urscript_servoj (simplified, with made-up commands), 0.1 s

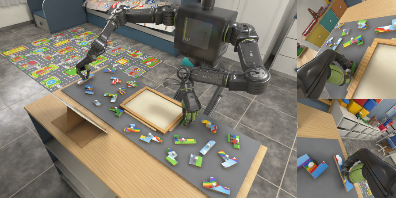R joints 78 65 -91 89 -133 68 -98, 544 -464 46, 0 0 -100, 70 -71 0, 5, tips 15 35 125, 24 54 126, 6 56 125, -10 40 64, -21 39 57. L joints 78 35 -98 115 50 -108 136, 437 183 34, 0 0 -100, -54 -84 0, 19, tips 15 -30 125, 24 -64 126, 6 -64 125, -10 -40 66, -21 -39 60. Torso joints 303. Base. Camera 1093 455 732, -60 -47 -65, -63 78 3
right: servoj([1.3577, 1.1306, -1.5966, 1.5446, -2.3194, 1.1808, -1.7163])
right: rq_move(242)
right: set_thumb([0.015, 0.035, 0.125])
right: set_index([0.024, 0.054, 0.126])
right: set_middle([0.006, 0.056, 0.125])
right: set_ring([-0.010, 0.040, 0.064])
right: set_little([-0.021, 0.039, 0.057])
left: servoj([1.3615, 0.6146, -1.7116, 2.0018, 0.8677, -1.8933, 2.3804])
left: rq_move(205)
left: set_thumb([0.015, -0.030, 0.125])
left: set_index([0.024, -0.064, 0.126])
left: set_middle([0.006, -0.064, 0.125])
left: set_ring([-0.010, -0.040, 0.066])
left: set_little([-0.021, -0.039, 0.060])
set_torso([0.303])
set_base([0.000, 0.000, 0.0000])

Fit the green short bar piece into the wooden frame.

right: servoj([1.3961, 1.1425, -1.5767, 1.5813, -2.2919, 1.2220, -1.7590])
right: rq_move(255)
right: set_thumb([0.015, 0.038, 0.124])
right: set_index([0.023, 0.052, 0.125])
right: set_middle([0.006, 0.055, 0.125])
left: set_index([0.024, -0.063, 0.126])
left: set_little([-0.021, -0.040, 0.060])
set_base([0.000, 0.000, 0.0001])
